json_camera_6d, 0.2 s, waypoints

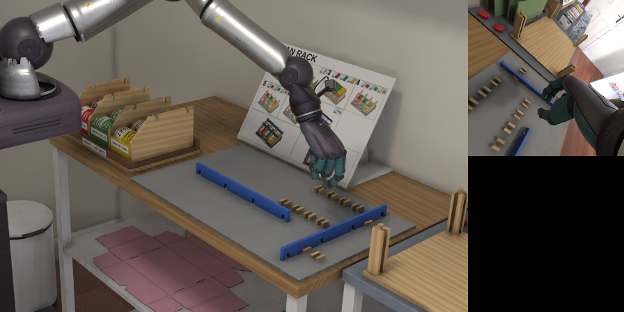R 194 49 1709, -14 87 48, 71 42 -56, 20, tips 15 29 124, 24 64 125, 6 64 125, -10 40 66, -21 39 60. Base. Camera 1662, 4 -92 -39
{"arm": {"position": [0.194, 0.049, 1.709], "rotation": [0.687, -0.268, 0.676, 0.714, 0.424, -0.558], "gripper": 0.020, "thumb": [0.015, 0.029, 0.124], "index": [0.024, 0.064, 0.125], "middle": [0.006, 0.064, 0.125], "ring": [-0.010, 0.040, 0.066], "little": [-0.021, 0.039, 0.060]}, "base": [0.000, 0.000, 0.000]}

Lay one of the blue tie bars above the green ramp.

{"arm": {"position": [0.219, 0.102, 1.696], "rotation": [0.696, -0.260, 0.669, 0.705, 0.426, -0.567], "gripper": 0.020, "thumb": [0.015, 0.029, 0.124], "index": [0.024, 0.064, 0.125], "middle": [0.006, 0.064, 0.125], "ring": [-0.010, 0.040, 0.067], "little": [-0.021, 0.039, 0.060]}, "base": [0.000, 0.000, 0.000]}
